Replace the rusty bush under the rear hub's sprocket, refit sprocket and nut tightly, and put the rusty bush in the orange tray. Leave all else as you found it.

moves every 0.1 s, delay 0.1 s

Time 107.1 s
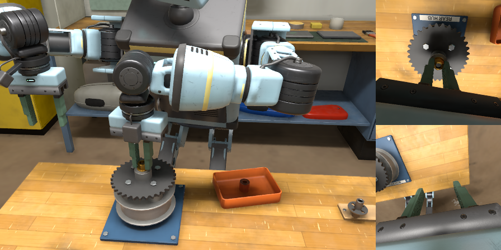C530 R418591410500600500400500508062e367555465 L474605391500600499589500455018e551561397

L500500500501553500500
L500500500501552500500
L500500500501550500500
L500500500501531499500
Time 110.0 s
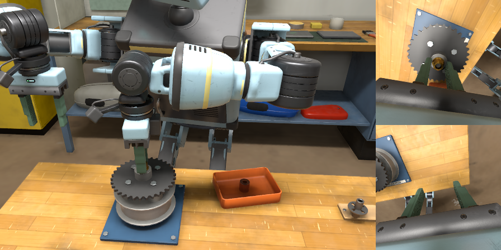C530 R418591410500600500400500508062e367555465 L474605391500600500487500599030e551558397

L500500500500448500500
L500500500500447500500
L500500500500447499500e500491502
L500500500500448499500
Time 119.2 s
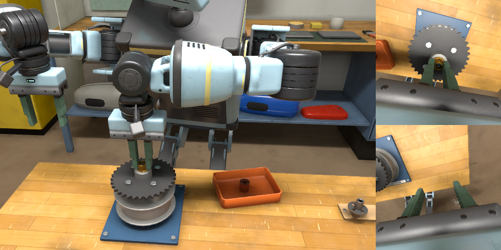C530 R418591410500600500400500508062e367555465 L474605391501600500402501518018e551555398

L500500500500474500500
hold
hold
hold
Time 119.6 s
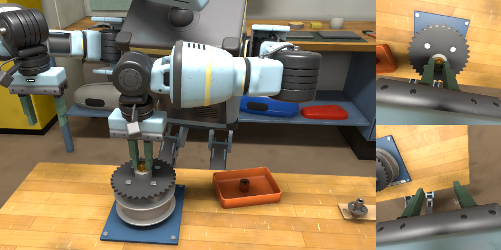C530 R418591410500600500400500508062e367555465 L474606391501600500401501516018e551555398

L500500500500504500500
L500500500500511501500
L500500500500516501500
L500500500500516501500
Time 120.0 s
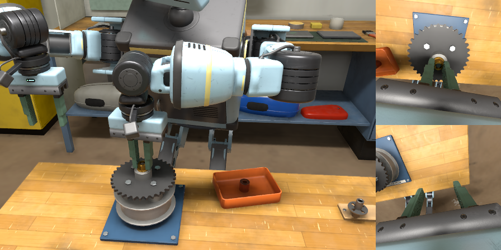C530 R418591410500600500400500508062e367555465 L474606391501600500403501524018e551555397

L500500500500512501500
hold
hold
L500500500500504500532
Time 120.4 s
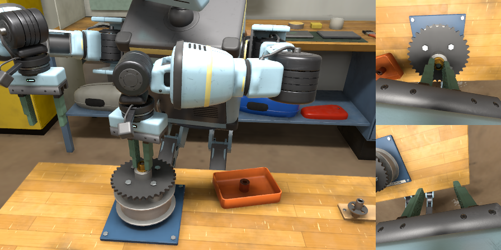C530 R418591410500600500400500508062e367555465 L474606391500600500406500534018e551556397

hold
hold
hold
hold
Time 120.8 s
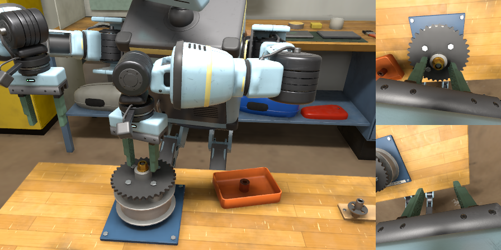C530 R418591410500600500400500508062e367555465 L474606391500600500407500536050e551556397

hold
L500498500
L500486500
L502473500
L513465502
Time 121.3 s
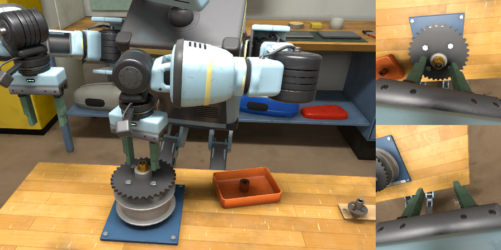C530 R418591410500600500400500508062e367555465 L474603391500600500407500537050e551555398

L527463503
L539470504
L545481505e542490504
L539488504
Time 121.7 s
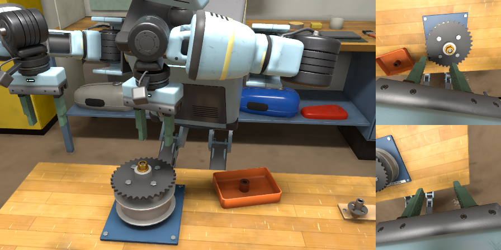C530 R418591410500600500400500508062e367555465 L484588392500600500407500537050e561548399

L529492503
L515495502
hold
hold
